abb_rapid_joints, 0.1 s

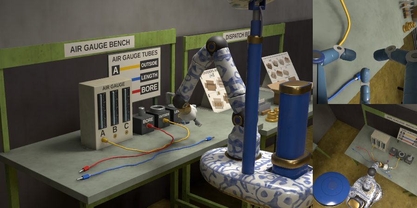R joints 4 23 11 131 95 -55 29, 463 -151 956, 27 -75 -61, -73 -57 38, 35, tips 0 -25 133, 22 13 133, -23 13 133. Torso joints 527. Base. Camera -986 1685 1671, 66 -71 -26, -73 -68 0
MoveAbsJ [3.6,23.0,10.9,131.3,95.4,-55.0,28.7], vmax, fine, tool0;
g_MoveTo 35.2;
Set_thumb [0.0,-25.4,132.6];
Set_index [21.7,12.6,132.8];
Set_middle [-22.7,13.2,133.0];
Set_torso [526.8];
Set_base [0.0,0.0,0.0];

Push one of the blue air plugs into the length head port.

MoveAbsJ [3.4,24.3,11.7,129.7,105.4,-57.8,29.0], vmax, fine, tool0;
g_MoveTo 35.8;
Set_index [22.4,12.3,132.7];
Set_middle [-22.7,13.2,133.1];
Set_base [-0.1,0.0,0.0];
